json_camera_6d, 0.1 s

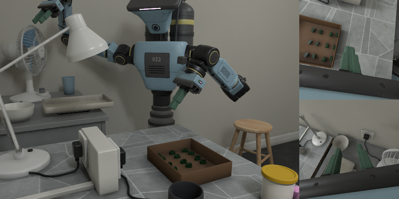R -505 -360 1149, -39 78 -49, -86 -12 49, 34. L 81 21 860, -55 83 -8, -44 -20 88, 0. Camera 1084, 0 -98 -22
{"right": {"position": [-0.505, -0.360, 1.149], "rotation": [-0.329, -0.609, -0.722, -0.861, -0.120, 0.494], "gripper": 0.034}, "left": {"position": [0.081, 0.021, 0.860], "rotation": [-0.711, -0.520, -0.473, -0.436, -0.202, 0.877], "gripper": 0.000}}

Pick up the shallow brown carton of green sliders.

{"right": {"position": [-0.505, -0.360, 1.149], "rotation": [-0.329, -0.609, -0.721, -0.861, -0.120, 0.494], "gripper": 0.034}, "left": {"position": [0.083, 0.028, 0.858], "rotation": [-0.712, -0.520, -0.473, -0.435, -0.203, 0.877], "gripper": 0.026}}
